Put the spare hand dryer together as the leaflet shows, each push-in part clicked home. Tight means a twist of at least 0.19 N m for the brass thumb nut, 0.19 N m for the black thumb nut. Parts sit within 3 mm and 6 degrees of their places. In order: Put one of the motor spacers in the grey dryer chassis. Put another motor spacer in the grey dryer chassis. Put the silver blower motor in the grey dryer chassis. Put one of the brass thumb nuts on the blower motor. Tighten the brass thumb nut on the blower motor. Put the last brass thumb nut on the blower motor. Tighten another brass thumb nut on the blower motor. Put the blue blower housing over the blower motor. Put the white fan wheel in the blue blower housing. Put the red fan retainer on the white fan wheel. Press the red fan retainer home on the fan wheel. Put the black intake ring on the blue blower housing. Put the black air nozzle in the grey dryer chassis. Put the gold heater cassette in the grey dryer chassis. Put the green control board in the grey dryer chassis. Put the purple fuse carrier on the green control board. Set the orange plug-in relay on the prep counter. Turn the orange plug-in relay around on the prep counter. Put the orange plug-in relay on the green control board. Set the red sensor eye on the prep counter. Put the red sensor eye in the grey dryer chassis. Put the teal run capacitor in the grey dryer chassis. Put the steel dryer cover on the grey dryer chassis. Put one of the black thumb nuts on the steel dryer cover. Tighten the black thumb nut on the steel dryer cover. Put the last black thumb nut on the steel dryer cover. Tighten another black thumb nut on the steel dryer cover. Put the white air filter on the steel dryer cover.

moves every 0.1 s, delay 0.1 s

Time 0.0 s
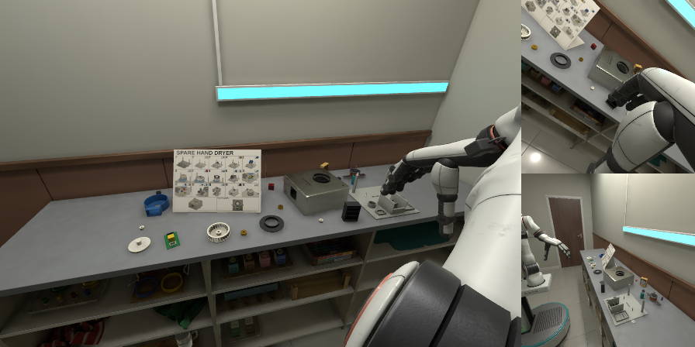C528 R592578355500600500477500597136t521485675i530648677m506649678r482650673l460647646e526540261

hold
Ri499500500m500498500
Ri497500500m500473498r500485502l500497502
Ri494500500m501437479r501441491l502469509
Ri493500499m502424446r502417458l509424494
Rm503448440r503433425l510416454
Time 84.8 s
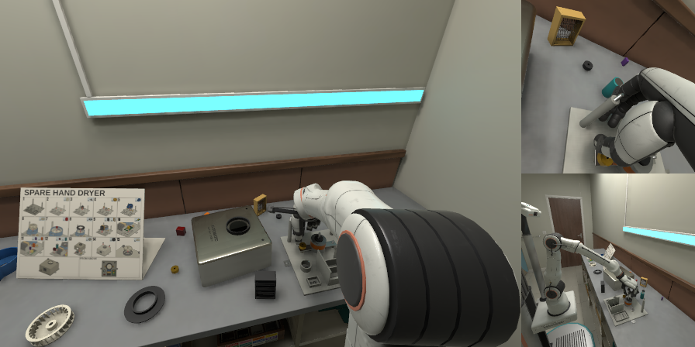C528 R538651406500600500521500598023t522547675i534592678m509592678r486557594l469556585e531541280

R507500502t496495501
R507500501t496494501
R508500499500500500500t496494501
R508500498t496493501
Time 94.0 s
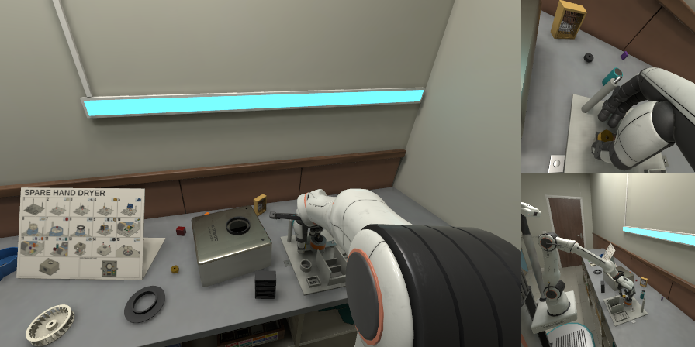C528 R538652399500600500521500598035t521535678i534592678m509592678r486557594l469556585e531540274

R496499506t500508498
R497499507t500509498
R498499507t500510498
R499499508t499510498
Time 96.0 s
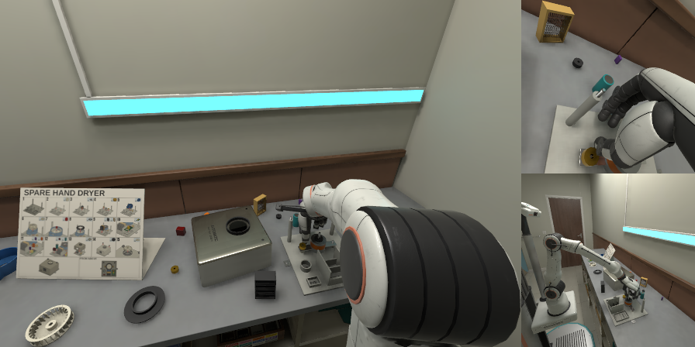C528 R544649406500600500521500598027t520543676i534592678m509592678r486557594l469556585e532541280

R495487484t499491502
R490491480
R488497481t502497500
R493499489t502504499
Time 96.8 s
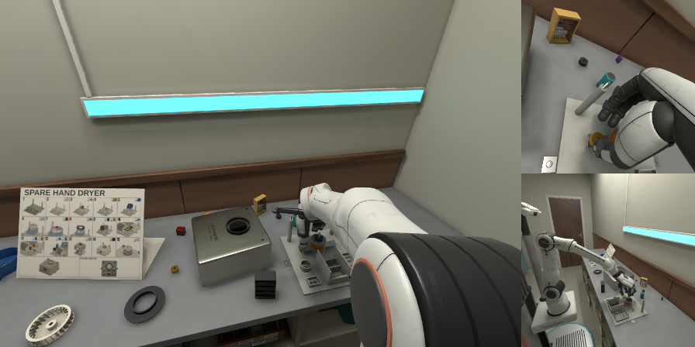C528 R540646399500600500521500598031t521540677i534592678m509592678r486557594l469556585e531540271

R499505497
R497509496
R497512499
R498512503
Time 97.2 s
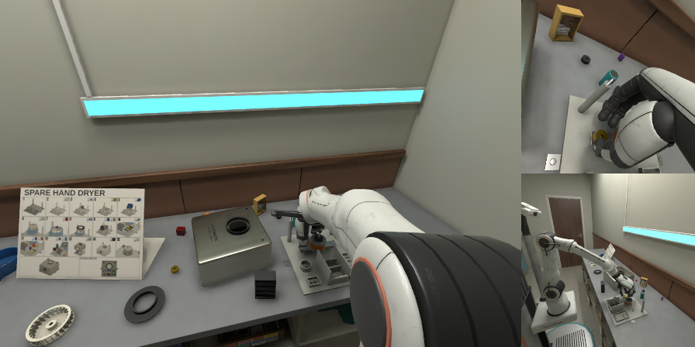C528 R539649398500600500521500598030t521540677i534592678m509592678r486557594l469556585e531540271

R498508505
R497503505t501505499
R496499505t501507499
R496499506t501509498
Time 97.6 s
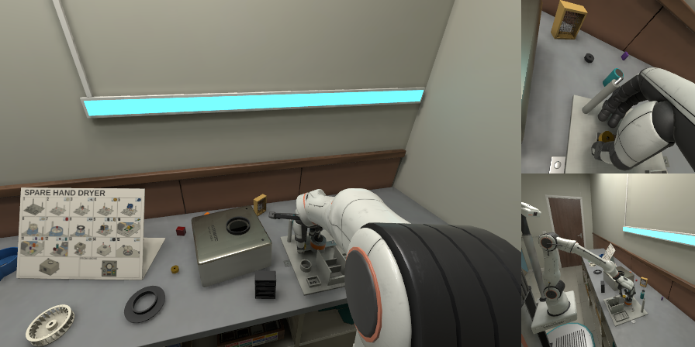C528 R537652400500600500521500598035t521535678i534592678m509592678r486557594l469556585e531540275

R497499507t500509498
R498499507t500510498
R499498507t499510498
R501498507t498509498
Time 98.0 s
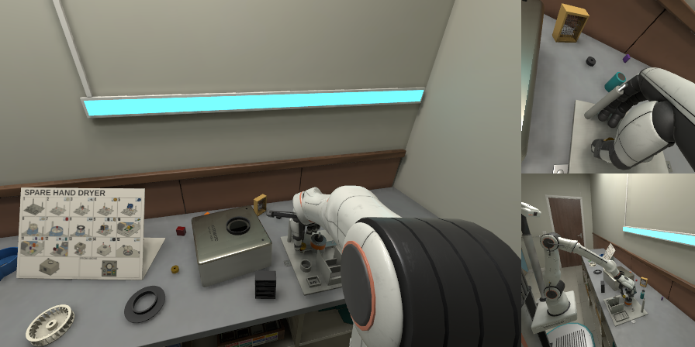C528 R536652402500600500521500598030t524540677i534592678m509592678r486557594l469556585e531540277

R502499507t497507498
R503500507
R505499506t496503499
R506499505t496501500
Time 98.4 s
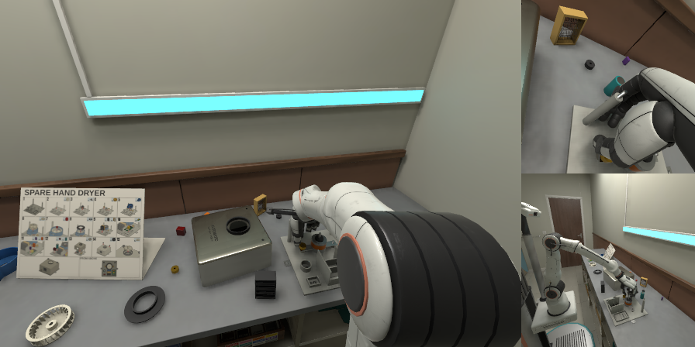C528 R536652405500600500521500598024t523546675i534592678m509592678r486557594l469556585e531541279

R506499504t496498501
R506499503t496497501
R507500502t495496501
R507500501t496495501
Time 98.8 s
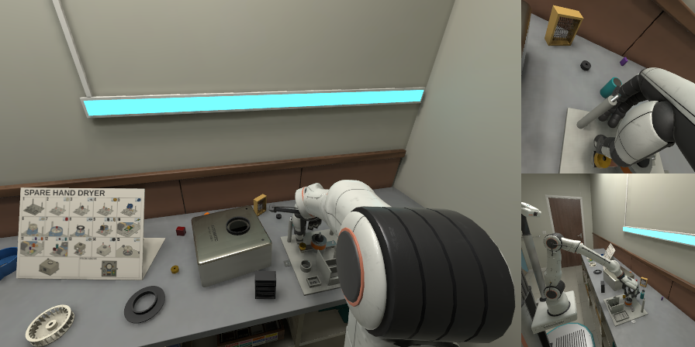C528 R539651407500600500521500598024t522546676i534592678m509592678r486557594l469556585e532541281

R508500499t496494501
R508500498t496494501
R508501496t496493501
R507500495t497492501
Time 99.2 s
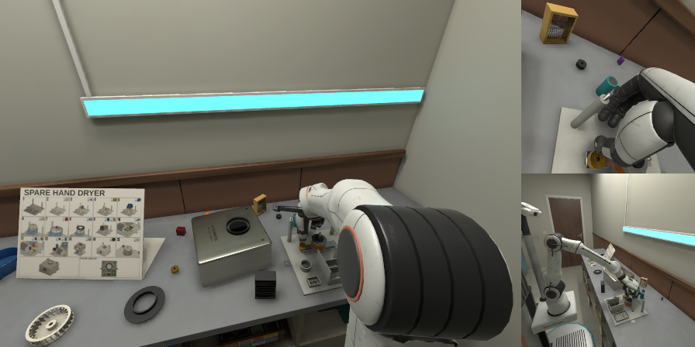C528 R541651407500600500521500598025t521545676i534592678m509592678r486557594l469556585e532541282

R507496496t497491501
R506491495t498490501
R502488490t499491501
R495487484
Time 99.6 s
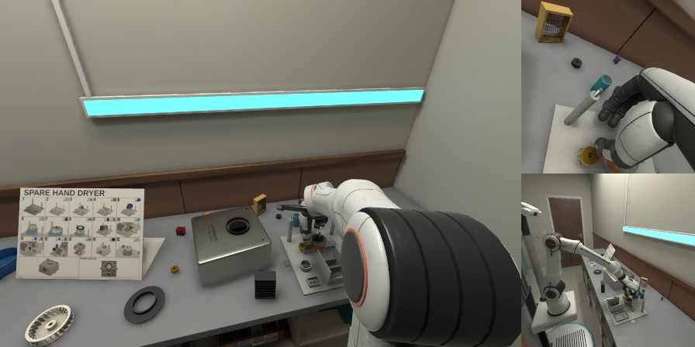C528 R544648405500600500521500598030t517541676i534592678m509592678r486557594l469556585e532540278

R490491481t502493501
R488497481t504497501
R493500489t503504500
Rt502506500
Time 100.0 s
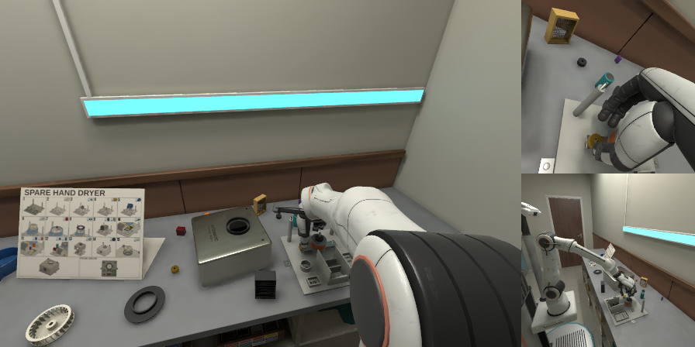C528 R540646399500600501521499598035t520535677i534592678m509592678r486557594l469556585e531540272

hold
hold
R499504497
R497509496
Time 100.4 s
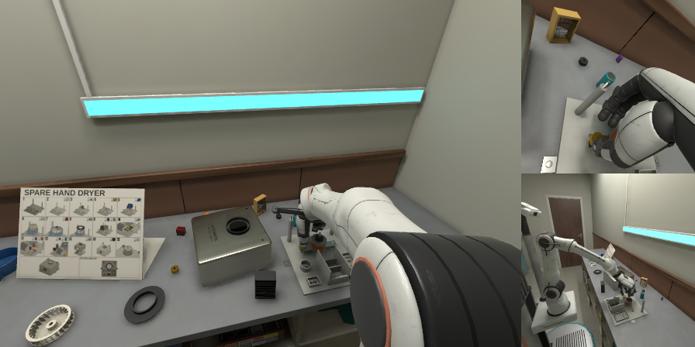C528 R540647398500600500521500598030t521541677i534592678m509592678r486557594l469556585e531540271

R497512499
R498511502
R498511504
R497506505t500504499
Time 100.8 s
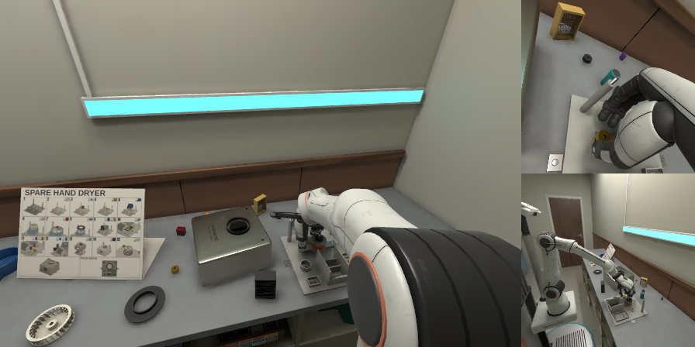C528 R538652399500600499521501598034t522536678i534592678m509592678r486557594l469556585e531540274

R496500505t500506498
R496499506t500508498
R497499507t500509498
R498499507t500510498
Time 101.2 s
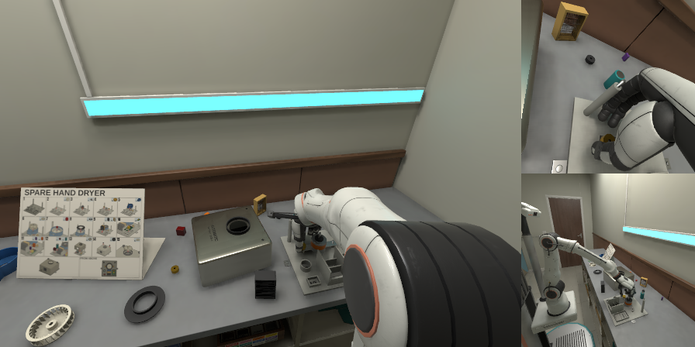C528 R536652401500600500521500598035t522536677i534592678m509592678r486557594l469556585e531540276

R500499508t499510498
R501498508t499510498
R502498507t497509498
R503499506t496506499
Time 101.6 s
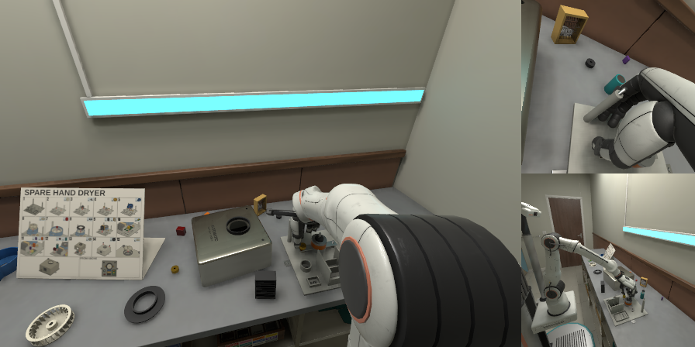C528 R536652404500600500521500598025t524545675i534592678m509592678r486557594l469556585e531540278

R504500505t496502500
R505500505t496499500
R506499504t496497501
R507499503t496496501
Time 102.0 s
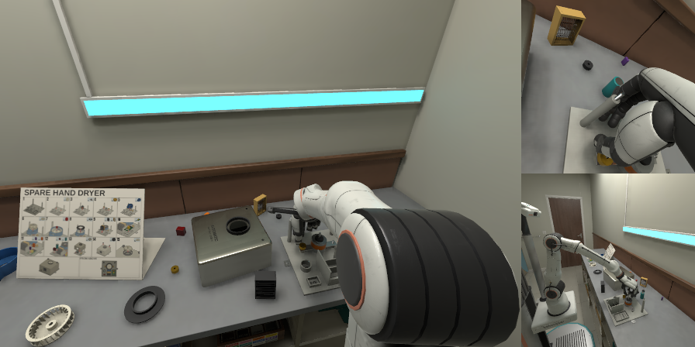C528 R538652406500600500521500598023t522547675i534592678m509592678r486557594l469556585e532541281

R507500502t496495501
R507500501t496494501
R508500499t496494501
R508500498t496493501
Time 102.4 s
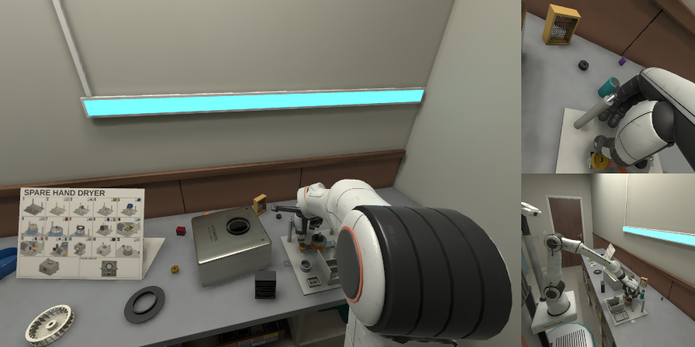C528 R540651407500600500521500598025t522545676i534592678m509592678r486557594l469556585e532541281

R508501496
R507500495t497492501
R507496496t497491501
R506492495t498490501
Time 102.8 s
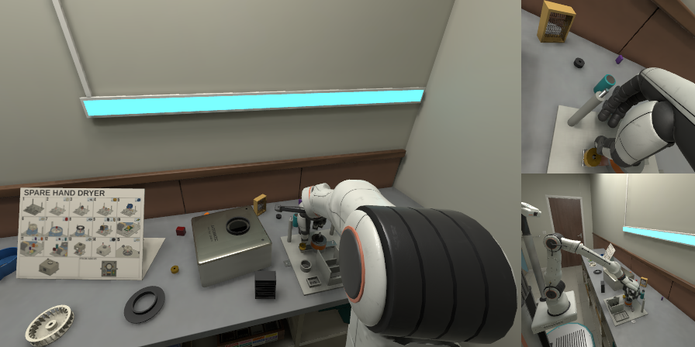C528 R543651407500600500521500598026t520545676i534592678m509592678r486557594l469556585e532541281

R502488490t499491501
R495487484
R490491480t501492502
R488497481t502497501
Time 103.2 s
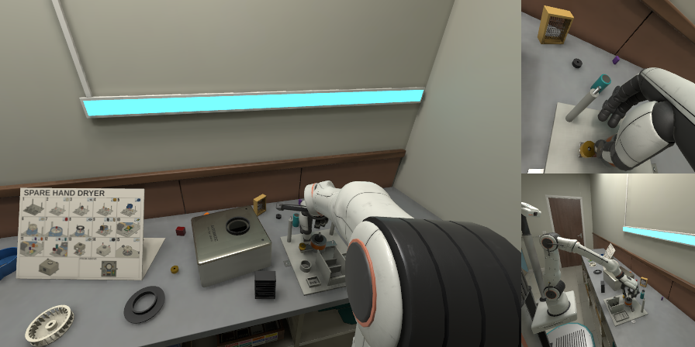C528 R542646401500600500521499598035t519535677i534592678m509592678r486557594l469556585e531540274

R493500489t502504500
Rt502506499
hold
hold
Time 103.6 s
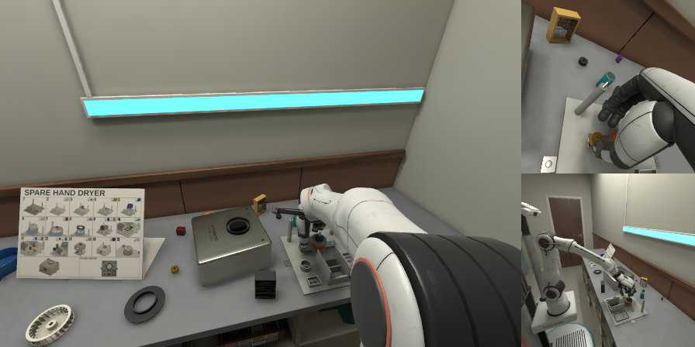C528 R540647399500600500521500598031t521539677i534592678m509592678r486557594l469556585e531540271

R498504497
R496509496
R497511499
R499511503
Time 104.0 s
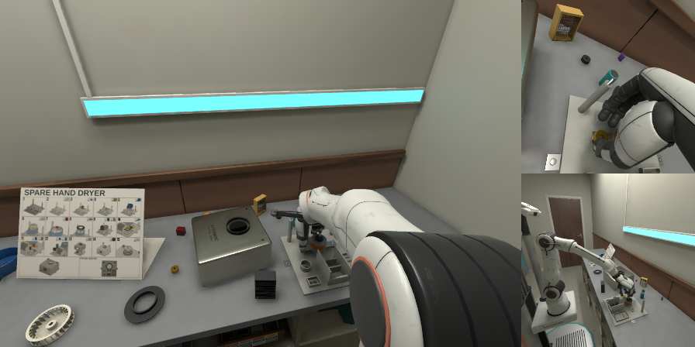C528 R539649398500600500521500598032t521539677i534592678m509592678r486557594l469556585e531540272

R498508504
R496504505t501505499
R496499506t501507499
R496499506t501509499
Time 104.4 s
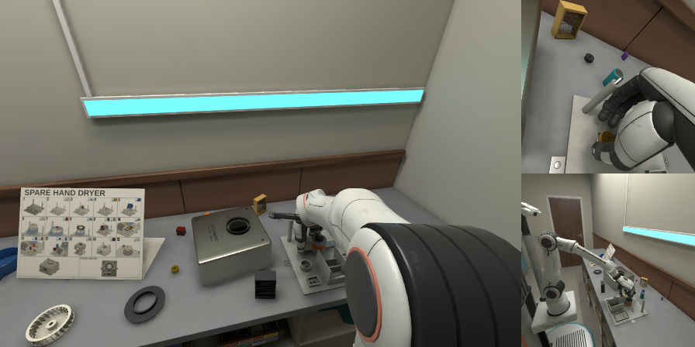C528 R537652400500600500521500598035t521535677i534592678m509592678r486557594l469556585e531540275

R497500506t501510499
R498500507t500510498
R500499508t499510498
R501498508
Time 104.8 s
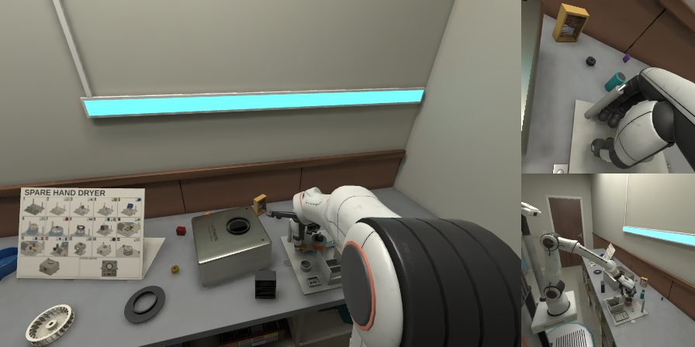C528 R536652402500600500521500598031t524539677i534592678m509592678r486557594l469556585e531540277

R502498507
R503499506t497504499
R504500505t496501500
R506500505t495501499
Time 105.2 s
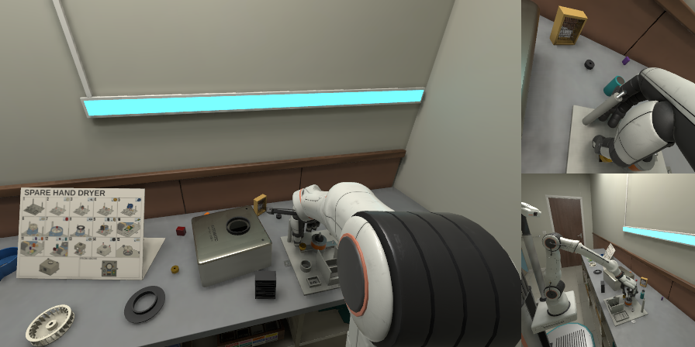C528 R536652405500600500521500598027t524544676i534592678m509592678r486557594l469556585e531541279

R507499505t494502499
R507499503t495499500
R507500502t495497500
R508500501t496495501
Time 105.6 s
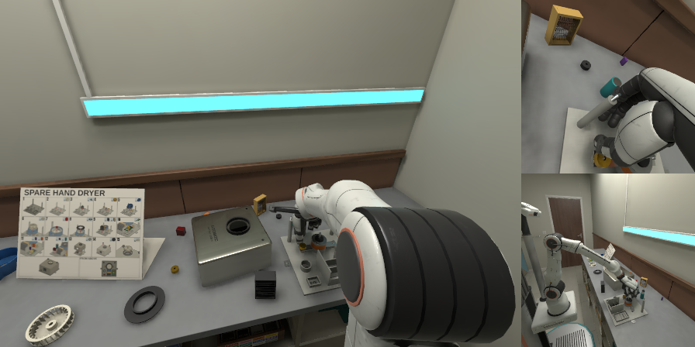C528 R539652407500600500521500598024t522546675i534592678m509592678r486557594l469556585e532541281

R508500500t496494501
R508500498t496494501
R507500496t496493501
R507500495t496492501
